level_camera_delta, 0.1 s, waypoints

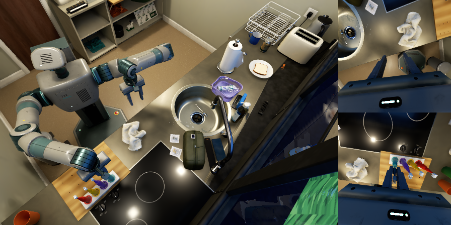R -283 946 173, 0 100 0, -70 0 -71, 14. L -158 947 592, 5 100 -7, -81 0 -58, 60. Base. Camera 2065, 4 88 48, 100 -4 0

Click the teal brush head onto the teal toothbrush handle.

R500514499499499500486 L500500500501500501500 B500500500
